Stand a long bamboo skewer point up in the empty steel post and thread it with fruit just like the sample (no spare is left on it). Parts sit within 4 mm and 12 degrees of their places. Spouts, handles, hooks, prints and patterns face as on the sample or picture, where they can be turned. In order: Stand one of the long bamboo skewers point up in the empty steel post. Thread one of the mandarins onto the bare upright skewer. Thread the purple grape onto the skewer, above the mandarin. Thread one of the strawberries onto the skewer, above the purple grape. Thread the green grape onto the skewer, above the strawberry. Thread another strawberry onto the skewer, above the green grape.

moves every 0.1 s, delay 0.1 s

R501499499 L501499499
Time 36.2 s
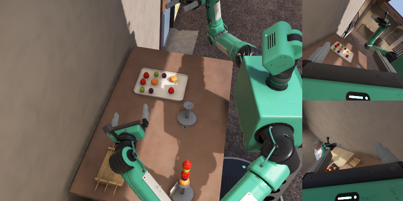C550 R520689541422507437443534575110e589770600 L476720424506508600590456498110e534767323

B497504500
B491513500
B482525500
B474536500
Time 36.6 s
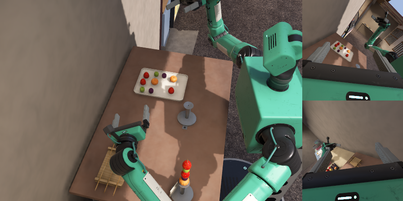C550 R521689539422507437443534575110e591769598 L477720422506508599590455498110e536767321

B469544500
B467547500
B467545500
B470542500
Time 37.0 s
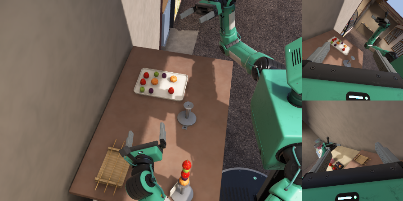C550 R536688517422508437443533575110e603769581 L492720400506508600590456498110e548767303

R501500502 B477533500
B484522500
B492510500
hold
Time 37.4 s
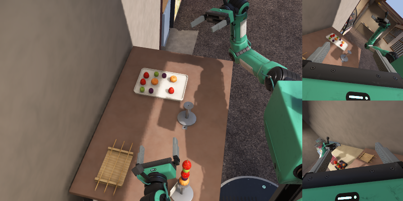C550 R544688504422508438443533575110e613769566 L500720387506507600590456498110e558767288

hold
hold
hold
hold
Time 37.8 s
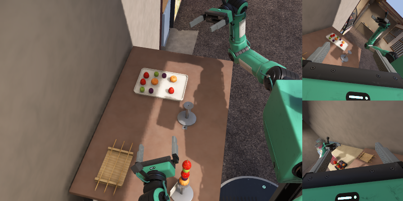C550 R544689506422508438443534575110e614770565 L500720389506508599590456498110e558767288

hold
hold
hold
hold
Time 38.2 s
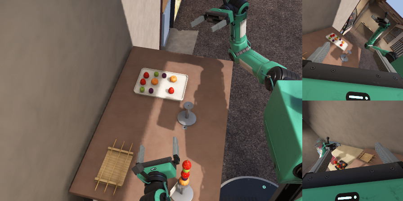C550 R544689506422508438443534575110e614770565 L500720389506508600590456498110e558767288

R505509502504499499500 L497505502499498496460
R509520507508498497500 L493510506498495491460
R512532512511498496500 L490514509496493486460
R515540515514498495500 L489515509495492484460
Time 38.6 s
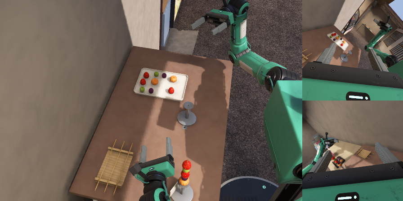C550 R546695508424514437443529576110e614772564 L498723391502510600585448503072e558767287

R517546516516497494500 L488516509496492484460
R518548517518496493500 L488516509496492484500
R518548518518496493500 L488516509495491483500
R518548518518496493500e523516494 L489516509495491483500
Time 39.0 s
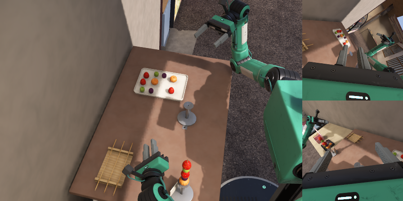C550 R553715516429536440441516579110e617783559 L492730395494517598569429517024e558764287

R517545517517497493500e539508499 L489516509495492484500
R516540516515497494500e547501502 L489516508495492484500
R513531512512498495500e541498502 L490516508496492483500
R509522508509499496500e530497502 L489517509496491483500
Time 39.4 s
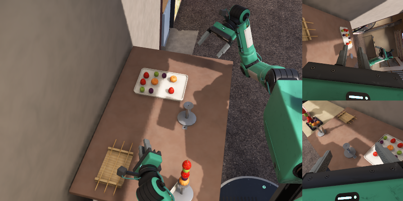C550 R560734523435555447438503578110e631788558 L487738399487526596546416529024e556759287

R505510504e516497501 L488516509495491483500
L489517508495492483500
R501499499 L489516508495492484500
L490516508495491484500
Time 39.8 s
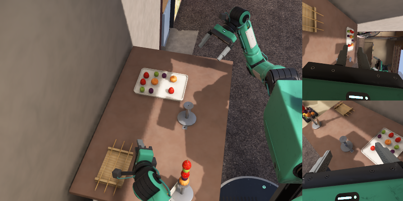C550 R561738525437559450438500578110e639787558 L481745403483537592519410539024e553755289

L490516509495491483500
L490516508495491483500
L490516508495492484500
L491517508496492484500
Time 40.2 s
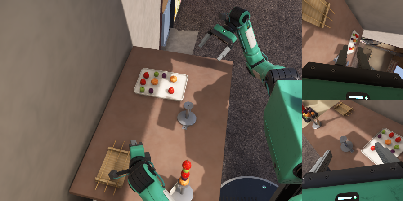C550 R561738525437559450438500578110e639787558 L476753407482548586491412547024e548750293

L490517508496491483500
L491517507495491483500
L492516507495492484500
L492517507495492484500
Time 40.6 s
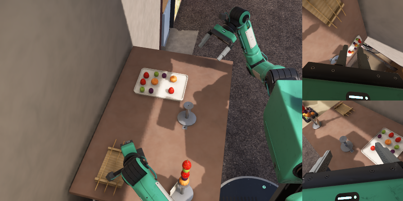C550 R561738525437559450438500578110e639787558 L472760411485557580464421549024e544746300

L493519506495492483500
L493519505495491483500
L494519505496491483500
L495519505496492483500
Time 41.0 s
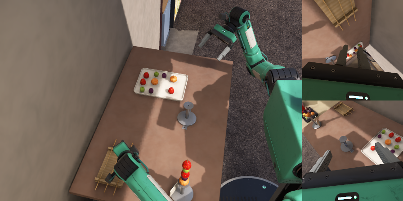C550 R561738525437559450438500578110e639787558 L468769414491566575439437548024e540744307

L496519504495492484500
L497520504495491484500
L497520503495491484500
L498520502495492484500
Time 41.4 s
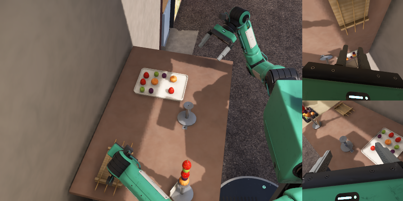C550 R561738525437559450438500578110e639787558 L466778416499572569420458543024e536744315

L499520502495492483500
L499521501496492483500
L500521501496492484500
L501520500496492485500
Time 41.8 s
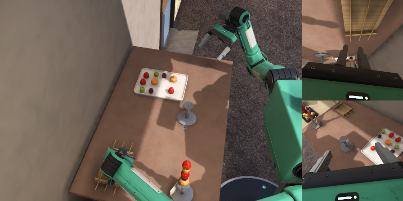C550 R561738525437559450438500578110e639787558 L465787417510576565408483534024e534745323

L502520500496494488500
L501520499497495491500
L501512499
L501503499
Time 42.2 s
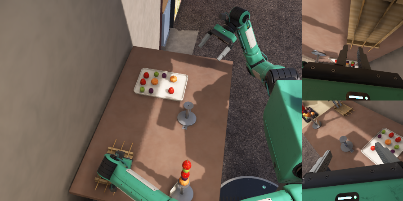C550 R561738525437559450438500578110e639787558 L465796417517577562404500526024e533748330

L502498499500500500500
hold
hold
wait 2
R502498498 L502498499
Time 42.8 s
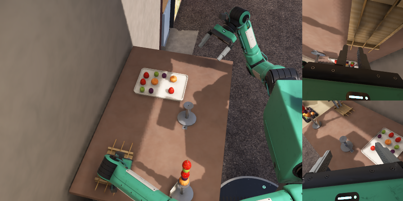C550 R561738525437559450438500578110e639787558 L465796417517577562403500526024e533748330

hold
hold
hold
L500508498
L499517497
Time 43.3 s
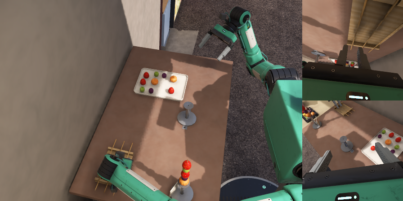C550 R561738525437559450438500578110e639787558 L465796417517577562403500526024e533748330

L499521497
L500519497
L501515498
L501510499
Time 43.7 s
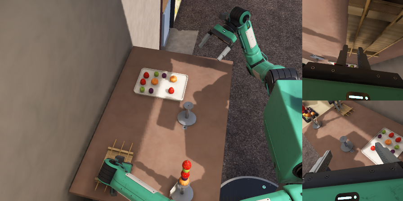C550 R561738525437559450438500578110e639787558 L465804416517577562404500526024e533752332

L501505499
hold
hold
L501499499500500500476
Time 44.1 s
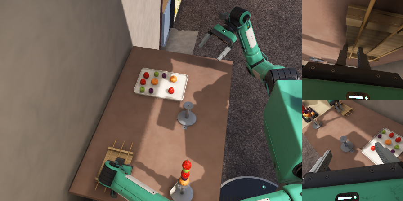C550 R561738525437559450438500578110e639787558 L465807416517577562403500526024e533754332

hold
hold
hold
hold
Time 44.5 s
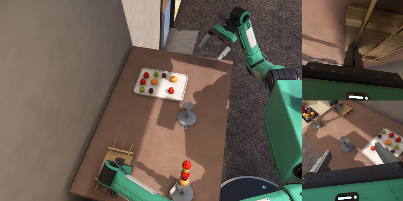C550 R561738525437559450438500578110e639787558 L465807416517577562403500526002e533754332

hold
L501488499500500501500
L501476499500501502500
L502468499499505506500
L503465499498509510500
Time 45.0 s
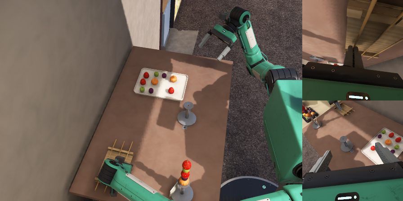C550 R561738525437559450438500578110e639787558 L465802416516577562404499527001e533751331

L504465501497512513500
L505465502497513514500
L507466504497513513500
L508467505497512513500
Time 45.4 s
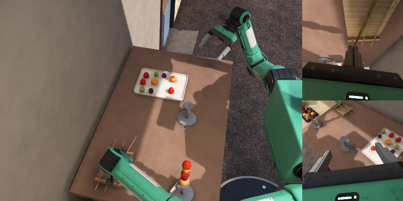C550 R561738525437559450438500578110e639787558 L466788417512582556411484542001e532742328

L511468508497512514500
L513470509497512514500
L516472512497513514500
L518474514497513514500
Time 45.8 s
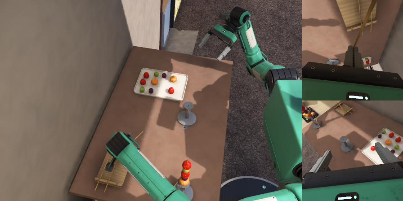C550 R561738525437559450438500578110e639787558 L470774420504586551425470558001e532733326

L519476515497512514500
L520478516497512514500
L522481517497512513500
L523483519497513513500
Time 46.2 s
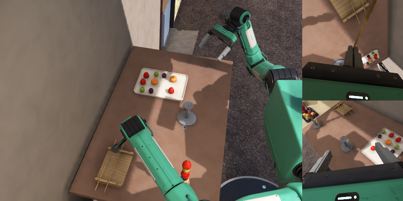C550 R561738525437559450438500578110e639787558 L477764427495589546445459573001e533726326

L524486520497513513500
L525488520497512514500
L525490520497512514500
L526491521497513514500
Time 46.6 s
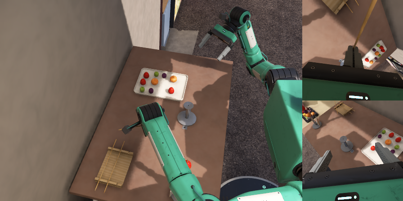C550 R561738525437559450438500578110e639787558 L487758436485589544468454583001e533720328

L525491521497512513500
L525491521497512513500
L526491521497513514500
L526491521497513514500
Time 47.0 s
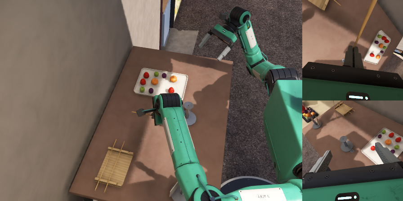C550 R561738525437559450438500578110e639787558 L497755446475587543494455589001e533714333

L526491521497512513500
L525491521497512514500
L525491522497512514500e502485518
L525491521497512514500e503484519
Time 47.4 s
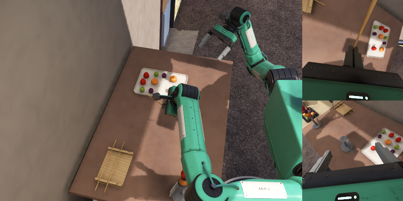C550 R561738525437559450438500578110e639787558 L508751456466583544520460590001e533708339

L526491521497513513500e503486520
L526491521497513513500e503487520
L526491522497512514500
L526491522497512514500
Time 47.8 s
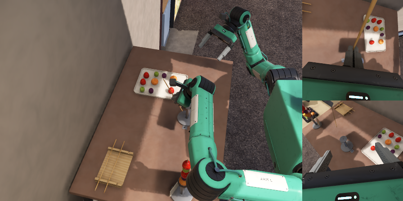C550 R561738525437559450438500578110e639787558 L518748465458577547543471585001e534702347

L527493522497513514500
L526496522498513514500
L525502521498512513500
L523507519498511512500
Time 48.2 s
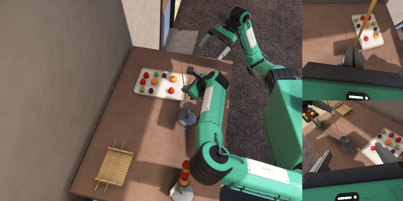C550 R561738525437559450438500578110e639787558 L529745475452570552563486576001e537697357

L520511515498509510500e504498521
L515511511498506507500e504498518
L508507505499503504500
L504502501
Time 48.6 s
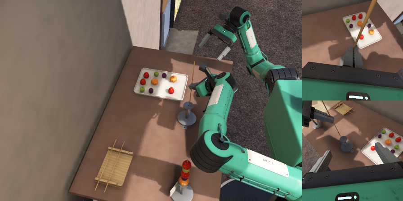C550 R561738525437559450438500578110e639787558 L537750483449565556574499568001e538695365

hold
hold
L499504503
L497509506
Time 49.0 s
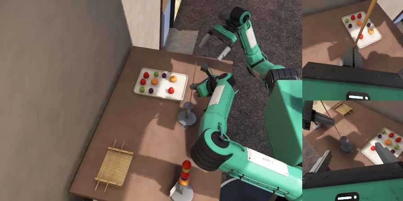C550 R561738525437559450438500578110e639787558 L538750483449564557574500567001e538695366

L497510505
L499507501
L502505498
L502504498
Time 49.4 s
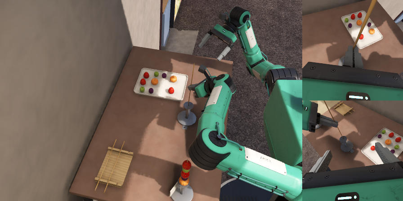C550 R561738525437559450438500578110e639787558 L536754486449564557574500567001e538698368

L502505498
L501505499
hold
hold
L501499499
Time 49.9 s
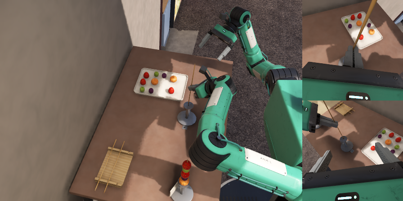C550 R561738525437559450438500578110e639787558 L537754485448563558574500567001e537699368

L501494500
hold
L502496499
L502498498
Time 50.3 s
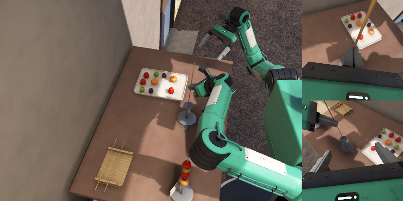C550 R561738525437559450438500578110e639787558 L537753486449564557574500567001e538698368

hold
hold
hold
L501500498
L501501498
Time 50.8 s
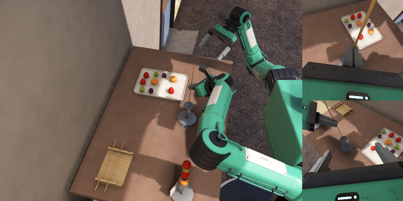C550 R561738525437559450438500578110e639787558 L537753485449564557574500567001e538698368

L501503498
L502504499
L502504499
L501504499
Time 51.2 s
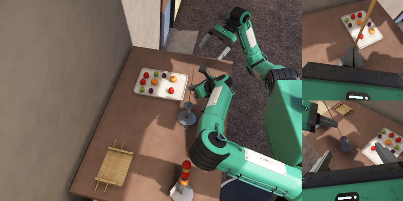C550 R561738525437559450438500578110e639787558 L537755485449564557574500567001e537699368

hold
L501500499
hold
hold
L501508499e499503502
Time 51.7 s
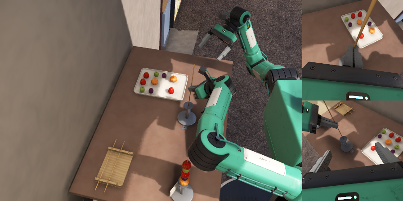C550 R561738525437559450438500578110e639787558 L537756485449564557574500567001e537700368

L501517499e498508504
L502524499e496515505
L501525499e496516505
L501527499e496517505
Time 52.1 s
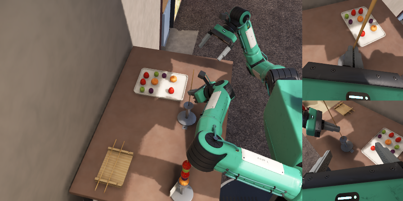C550 R561738525437559450438500578110e639787558 L537764485449564557574500567001e536703370

L501525499e496517504
L502523498500500499500e497516505
L501518499
L501513499
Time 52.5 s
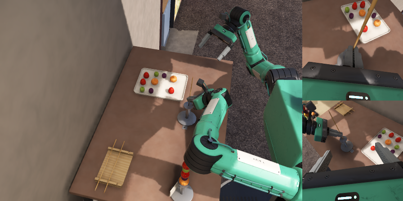C550 R561738525437559450438500578110e639787558 L537774485449564557574500567001e535709371

L501508499500500500540
L502503499500500500540
L502500499500500500540
L501499499500500500524
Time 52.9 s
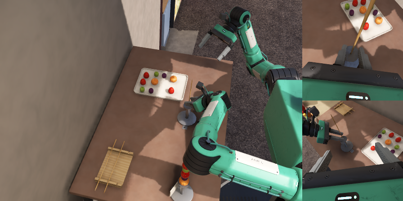C550 R561738525437559450438500578110e639787558 L537778485449565557574500567040e534713372

hold
hold
hold
hold
R494507503501501499460 L507495491
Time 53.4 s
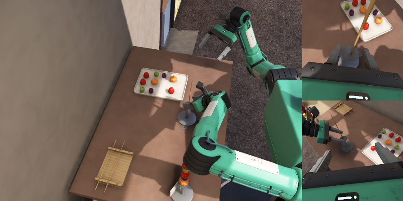C550 R561738525437559450438500578110e639787558 L537778485449565557574500567053e534713372

R486517508502504498460 L514491482
R478527513502507497460 L518485473e499487482
R473534516502508496473 L517481466e500482475
R469539519502509495500 L504476462e501480466
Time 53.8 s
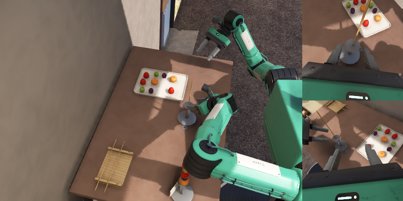C550 R554747529436563455443501582054e641788557 L542773477449565557574500567053e534710367

R467541521503510495500 L488472462e501480455
R467540521503510495500 L475471465e503481451
R467541521503510495500 L468472468e506483452
R468541520503510495500 L466472470e508485455
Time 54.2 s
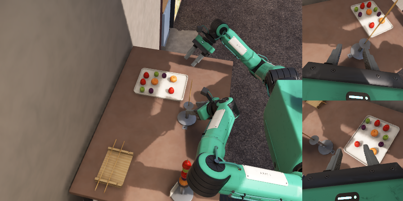C550 R539765538436569466455502589054e643790556 L536762462449565557574500567053e535701349

R470542520503510495500 L467472471e510486458
R473544518503510495500 L469474472e511488462
R478544515503509496500 L471477475e510491468
R486538510503508497500 L477481480e508494476
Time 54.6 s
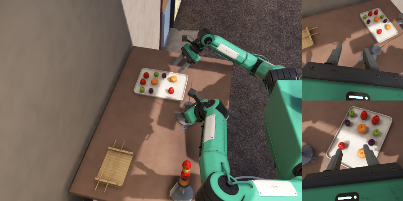C550 R527784546438575477467501595054e642789557 L522751450449565557574499567053e539695331

R493530506502506497500 L485487486e506496484
R498517502 L493493492
L499497497500500501500
R501499499
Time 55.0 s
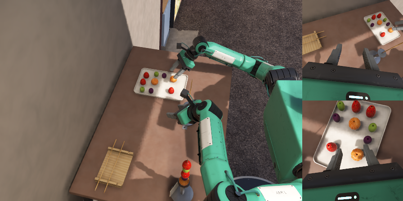C550 R524795549439578483474500596054e642790555 L516747445449565557574499567053e542693323

hold
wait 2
R501498499
L501500499
R501498499
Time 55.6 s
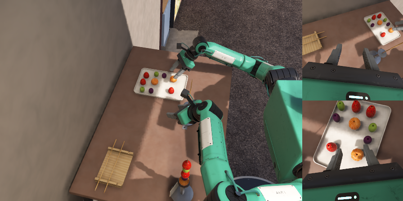C550 R524794549439578483474500596054e642790555 L516747445449565557574500567053e542693323

hold
hold
R501508503501501500500
R501517506
R501521505
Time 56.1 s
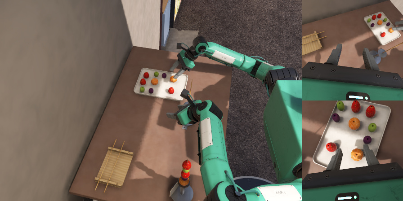C550 R524796549439578484474500597054e642791555 L516747445449565557574500567053e542693323

R501520502
R501516500
R501511499
R501505499
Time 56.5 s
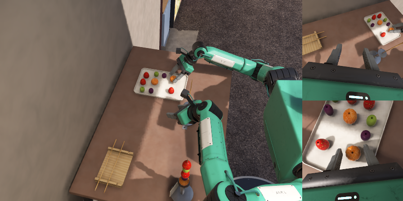C550 R524804551439578484474500597054e644794553 L516747445449565557574500567053e542693323

hold
hold
R501499499500500500497
hold
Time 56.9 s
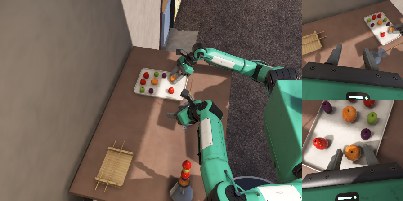C550 R524806551439578484474500597053e645794552 L516747445449565557574500567053e542693323

R501499499500500500497
hold
R501498499500500500497
hold
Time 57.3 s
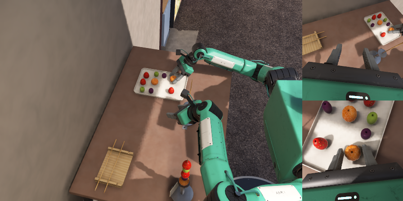C550 R524806551439578484474500597044e645794552 L516747445449565557574500567053e542693323

R501498500500500500497
hold
R501499499500500500497
hold
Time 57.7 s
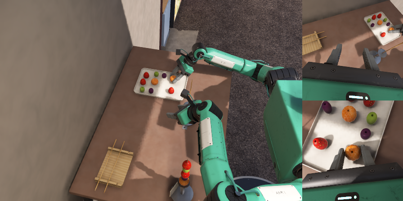C550 R524806551439578484474500597040e645794552 L516747445449565557574500567053e542693323

R501499499500500500497
hold
R501499499501500500497
hold
R501499499500500500500
